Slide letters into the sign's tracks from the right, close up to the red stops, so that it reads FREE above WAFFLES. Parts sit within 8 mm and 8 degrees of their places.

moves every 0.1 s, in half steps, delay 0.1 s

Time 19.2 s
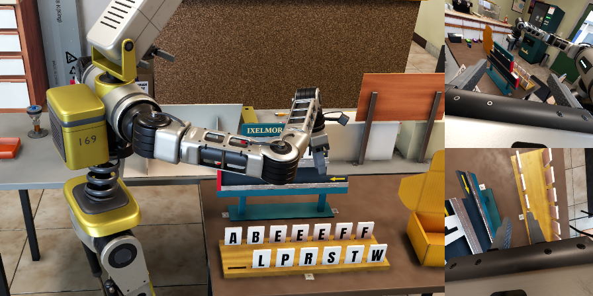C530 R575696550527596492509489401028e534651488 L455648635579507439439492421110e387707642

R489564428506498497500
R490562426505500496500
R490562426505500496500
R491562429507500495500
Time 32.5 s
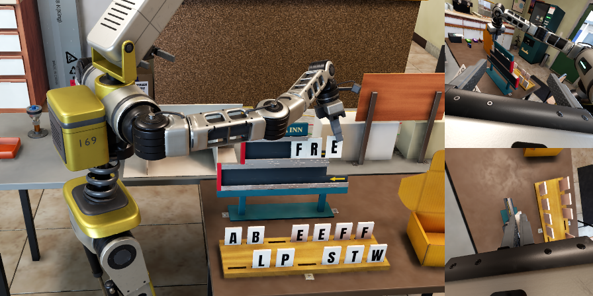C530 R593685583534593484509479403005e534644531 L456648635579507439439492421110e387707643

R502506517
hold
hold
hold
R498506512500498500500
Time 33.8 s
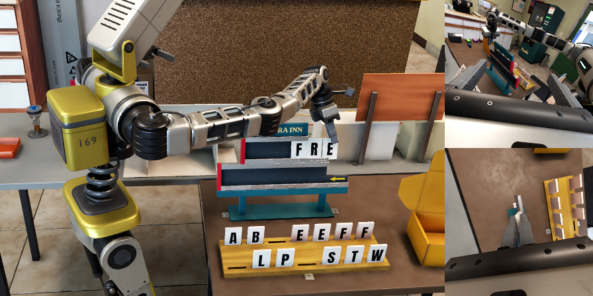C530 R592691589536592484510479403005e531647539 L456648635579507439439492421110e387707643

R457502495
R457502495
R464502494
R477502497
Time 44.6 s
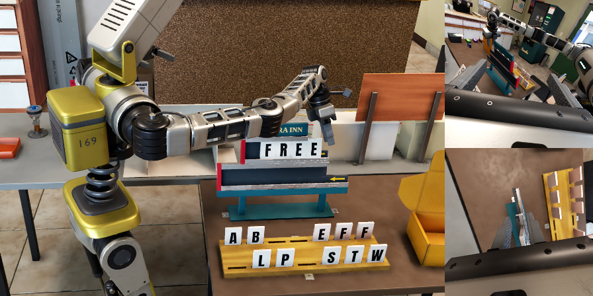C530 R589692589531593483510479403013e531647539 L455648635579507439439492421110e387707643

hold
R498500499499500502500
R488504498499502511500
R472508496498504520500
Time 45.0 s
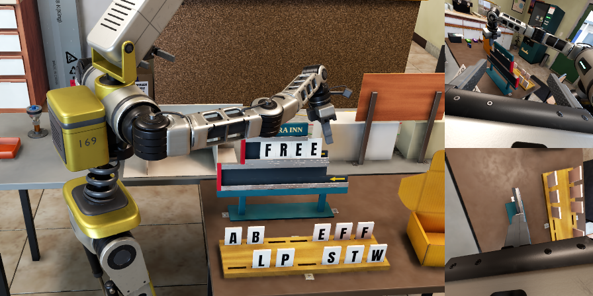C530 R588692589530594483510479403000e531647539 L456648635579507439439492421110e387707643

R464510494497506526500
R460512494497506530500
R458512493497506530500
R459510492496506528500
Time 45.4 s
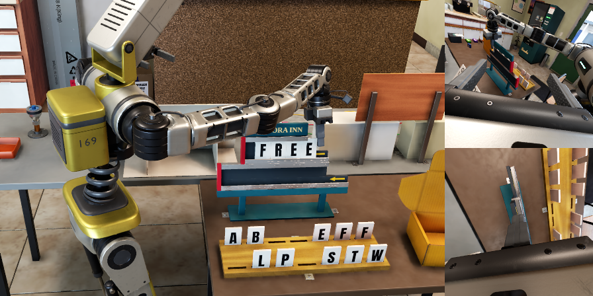C530 R580694588509598480510479403000e529647543 L456648635579507439439492421110e387707643

R469506495498504520500
R481504497499502511500
R488502498
R489502499
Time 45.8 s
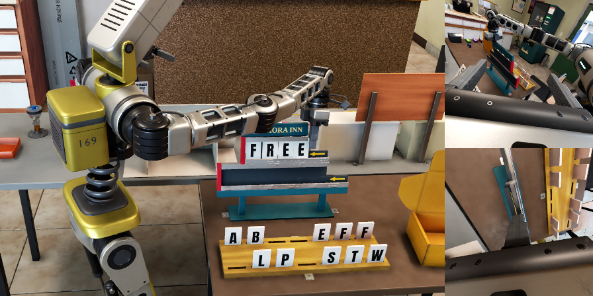C530 R574696587497598479510479403000e528647545 L456648635579507439439492421110e387707643

R494500499
hold
hold
hold
R507496499
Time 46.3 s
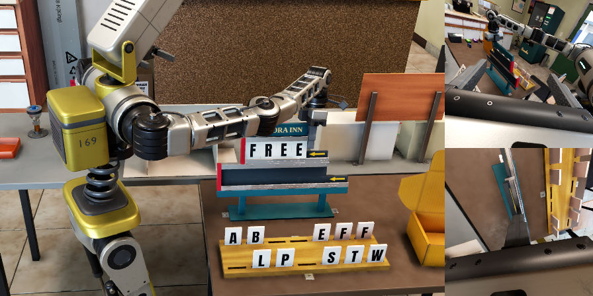C530 R573696587497598479510479403000e529648543 L455648635579507439439492421110e387707643

R515492497500500500528
R526486482502500496500
R533478463504500493500
R540476440506500489500
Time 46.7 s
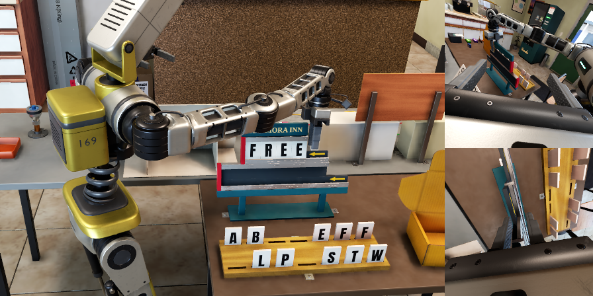C530 R576694585498598479510480403028e529646544 L455648635579507439439492421110e387707643

R541480424507498488500
R543496416507498488500
R543512416508498486500
R546532423508498486500
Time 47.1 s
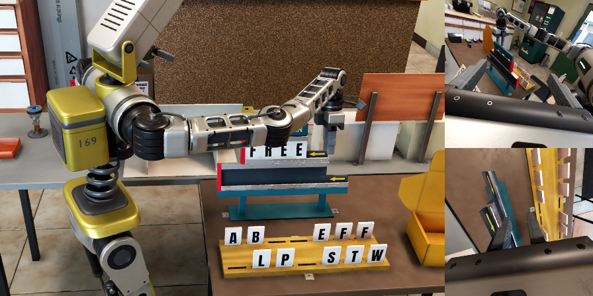C530 R585690570507598484509483402028e536647524 L455648634579507439439492421110e387707643

R549546426508498486500
R549554431508500486500
R549554431508500486500
R550554432508498486500
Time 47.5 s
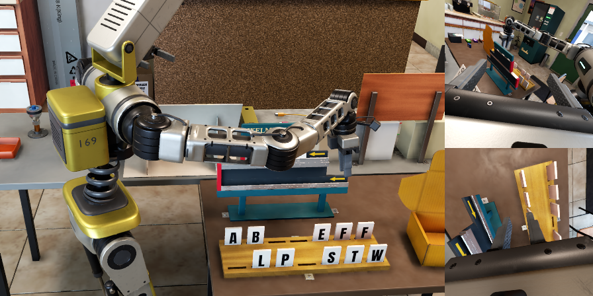C530 R596699553517598490509488401028e537653506 L456648635579507439439492421110e387707643

R550554432508498486500
R549554431508498486500
R549554431508498486500
R550554434509498484500
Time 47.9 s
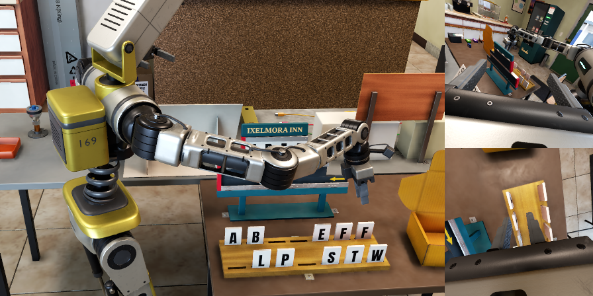C530 R607711538528596496509493401028e535658495 L456648635579507439439492421110e387707643

R547554439509498484500
R537556447508500486500
R529558459506500489500
R520548472504498493500
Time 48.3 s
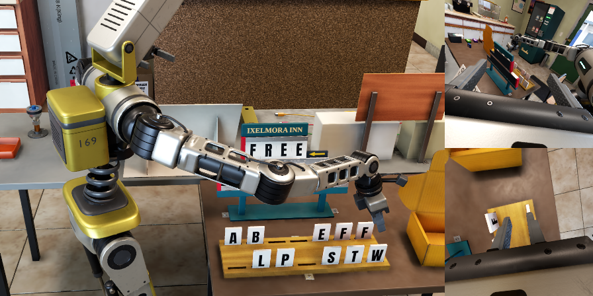C530 R616723524538592502509498400028e533664489 L456648634579507439439492421110e387707643

R512532486
R505516496501500498500
hold
hold
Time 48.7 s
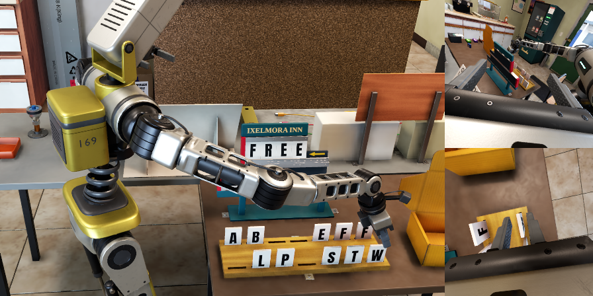C530 R619731520541591504510500401028e532667490 L456648635579507439439492421110e387707643

hold
R500508500
R500518500
R499526502
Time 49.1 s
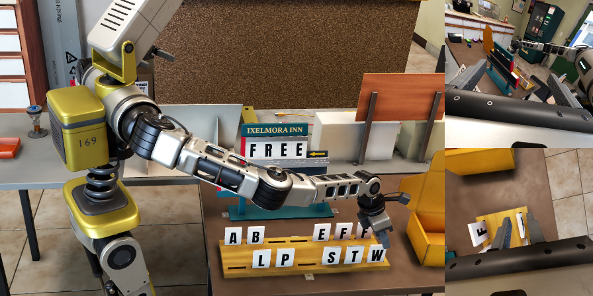C530 R619733520541591504510500400028e532667490 L455648635579507439439492421110e387707643

R502526501
R500520500
R499510502
R500504500
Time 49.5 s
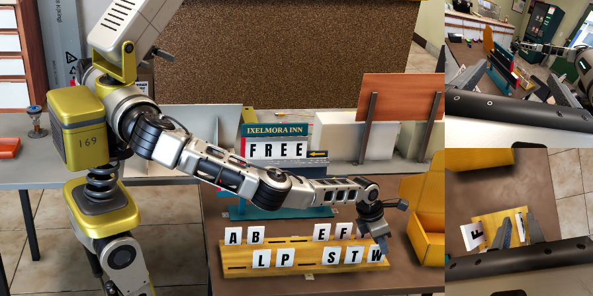C530 R619737520541591504510500401028e532669492 L456648635579507439439492421110e387707643

hold
hold
R500498500501500498472
hold
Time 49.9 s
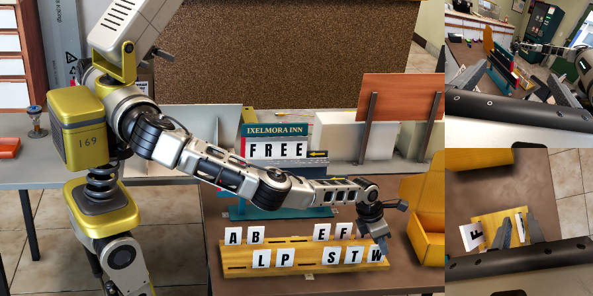C530 R619738521541591504510500401027e532670492 L456648635579507439439492421110e387707643

R501500498500500500500
hold
R500498500
R500488500
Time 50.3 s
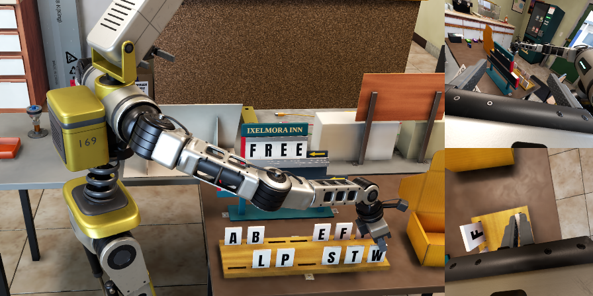C530 R619737520542591504510500401005e532670492 L455648635579507439439492421110e387707643

R500474500
R499454502
R499436506497500501500
R498420517496500500500
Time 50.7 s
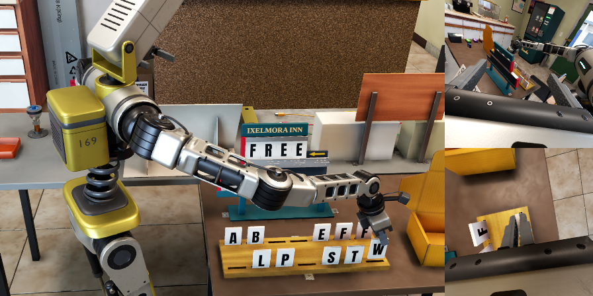C530 R619730521542591504510500401005e532667489 L456648635579507439439492421110e387707643

R494414528494500499500
R484422546491500500500
R476440565491500500500
R470462581491500500500
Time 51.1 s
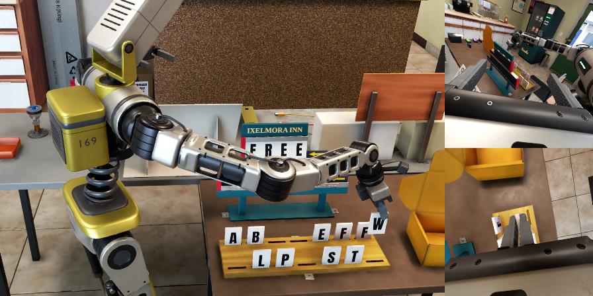C530 R617713529542591499510494401005e533660489 L455648634579507439439492421110e387707643

R465478586493500501500
R461484588494500499500
R461484588494500499500
R460486590493500501500
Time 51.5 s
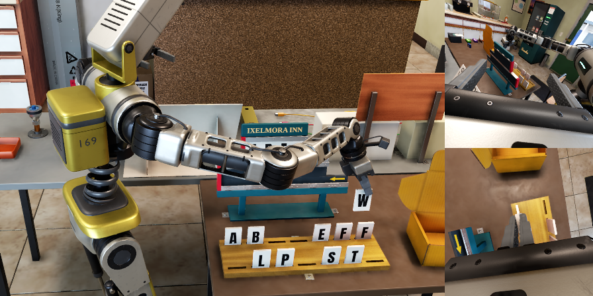C530 R609707548543590494510489401005e536658497 L456648635579507439439492421110e387707643

R463486589491500500500
R469488588492500498500
R475494584494500499500
R487506579493500501500
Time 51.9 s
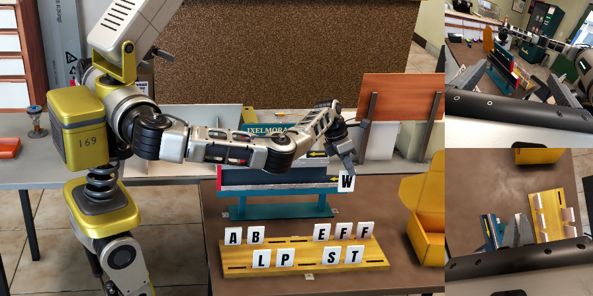C530 R602705567543589489510483402005e537657512 L455648635579507439439492421110e387707643

R499514572494500499500
R504514556
R501510537
R499504518
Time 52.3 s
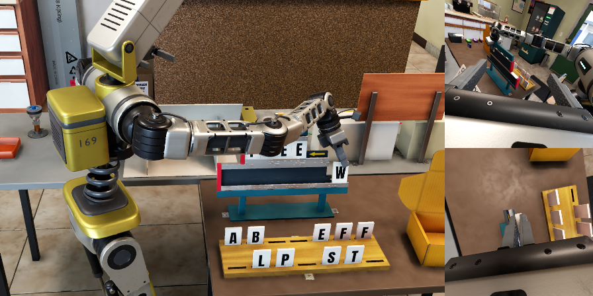C530 R601707581543589485510479403005e533656531 L456648635579507439439492421110e387707643

hold
hold
R501504512
R500508521499500502500
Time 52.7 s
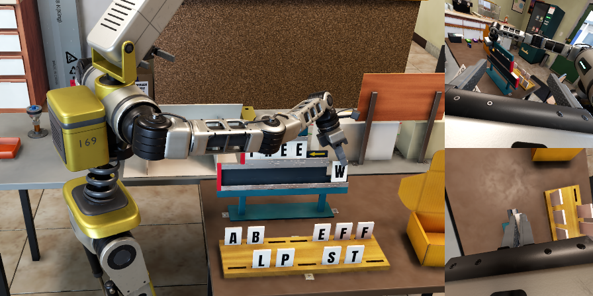C530 R601707583544589486510479403005e532656534 L456648634579507439439492421110e387707643

R498512520
R498514508
R497518501
R499518497
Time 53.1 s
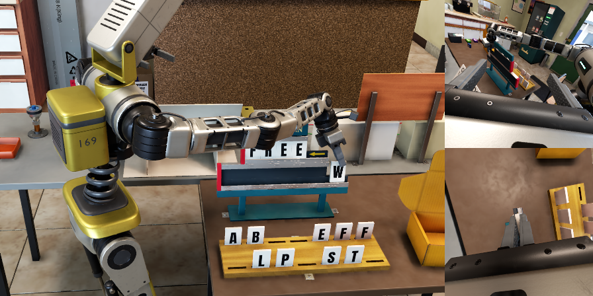C530 R601710586543589485510479403005e530657540 L455648635579507439439492421110e387707643

R495512497
R489504499
R488502498
R492502498500500500523
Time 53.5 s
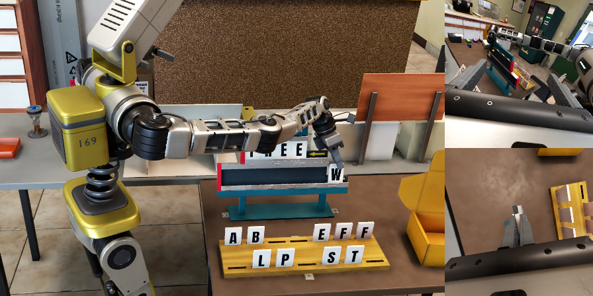C530 R599712586543589485510479403005e530658538 L455648635579507439439492421110e387707643

R496502498
hold
hold
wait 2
R501488503
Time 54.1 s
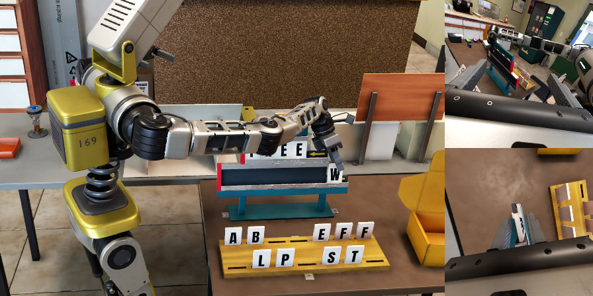C530 R598712586543589485510479403028e531659536 L455648635579507439439492421110e387707643

R502474505
R503460506
R506452501
R503454470501500503500
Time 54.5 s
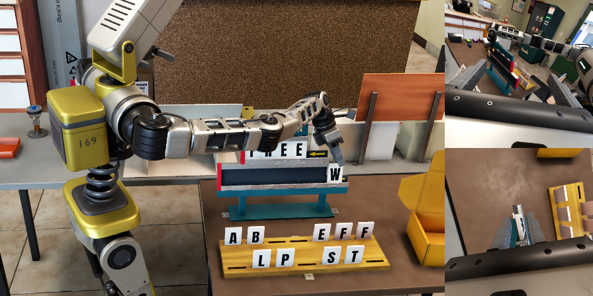C530 R599707586543589485510479403028e531656537 L456648635579507439439492421110e387707643

R497464435504502505500
R480482414506502506500
R461496413504500505500
R439508424504500505500
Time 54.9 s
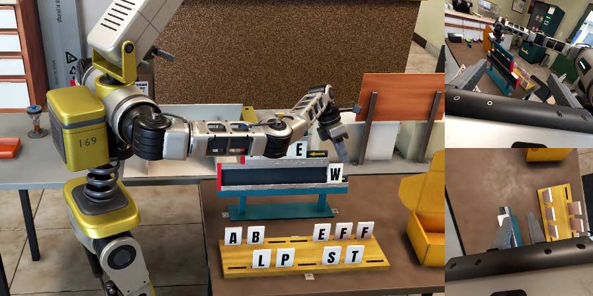C530 R597699575541590487510482402028e536654521 L456648634579507439439492421110e387707643

R424518439506500506500
R415528452506502506500
R410532460503502506500
R406532463503500506500
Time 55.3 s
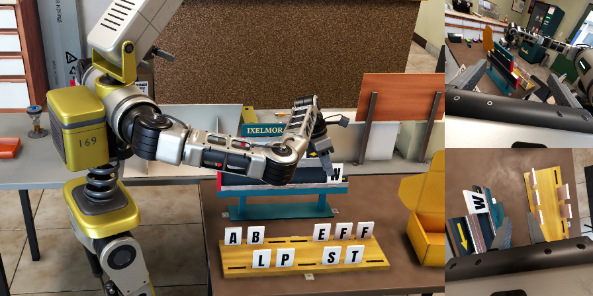C530 R582702561539592491510486401028e536658498 L455648634579507439439492421110e387707643

R407532466504500505500
R407532466506502506500
R407532466505502507500
R407532466503500506500
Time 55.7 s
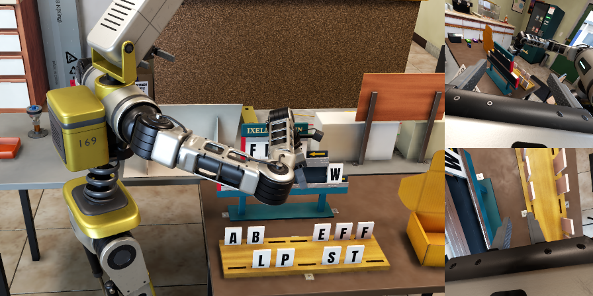C530 R562709553536593495510490401028e532662485 L455648635579507439439492421110e387707643

R406532463503500506500
R408532464505500507500
R410532465506502506500
R409534467506502506500
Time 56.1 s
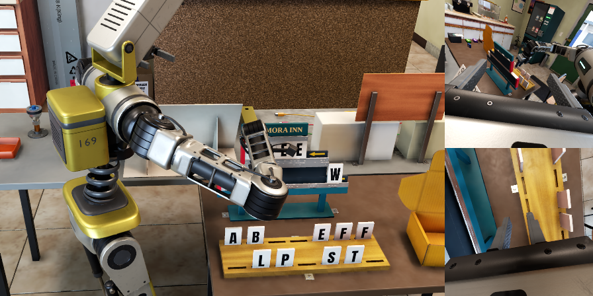C530 R542716545532595498511494401028e527664474 L455648635579507439439492421110e387707643

R413536467505500507500
R428542470503500506500
R444550477503500504500
R466546484
